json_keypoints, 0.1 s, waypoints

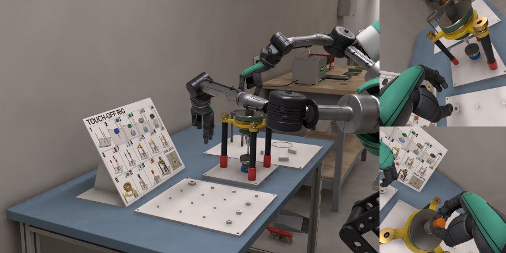R 522 6 282, 0 -1 -100, 100 -8 0, 13, tips 16 30 124, 25 57 126, 8 59 125, -10 43 56, -22 41 50. L 591 205 172, 0 0 -100, -34 94 0, 33, tips 15 -23 124, 24 -71 125, 6 -71 125, -10 -40 66, -21 -39 59. Base. Camera -88 1592 587, 46 -86 -24, -88 -47 1
{"right": {"points": [522.2, 6.7, 402.0, 505.7, 6.9, 282.0, 538.1, 4.4, 282.0], "thumb": [15.6, 30.4, 124.0], "index": [25.4, 56.8, 125.7], "middle": [7.8, 59.0, 125.5], "ring": [-10.5, 42.7, 55.9], "little": [-22.5, 41.5, 50.5]}, "left": {"points": [591.0, 205.0, 291.7, 582.2, 229.9, 171.7, 600.1, 180.0, 171.8], "thumb": [15.1, -22.7, 124.4], "index": [23.8, -70.5, 125.0], "middle": [6.0, -70.9, 125.0], "ring": [-9.8, -40.3, 66.0], "little": [-21.1, -38.9, 59.3]}, "base": [0.0, 0.0, 0.000]}

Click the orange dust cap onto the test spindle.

{"right": {"points": [521.2, 6.5, 402.9, 511.4, 6.9, 282.9, 531.4, 5.2, 282.9], "thumb": [17.6, 49.4, 117.0], "index": [22.5, 47.3, 121.7], "middle": [6.3, 49.5, 121.0], "ring": [-10.6, 42.9, 55.8], "little": [-21.1, 40.6, 51.1]}, "left": {"points": [589.3, 204.6, 292.7, 580.8, 229.4, 172.7, 599.1, 180.3, 172.7], "thumb": [15.1, -22.3, 124.5], "index": [23.6, -69.7, 124.9], "middle": [5.2, -70.4, 124.9], "ring": [-9.9, -40.4, 65.7], "little": [-20.9, -39.6, 58.6]}, "base": [-0.1, 0.0, 0.000]}
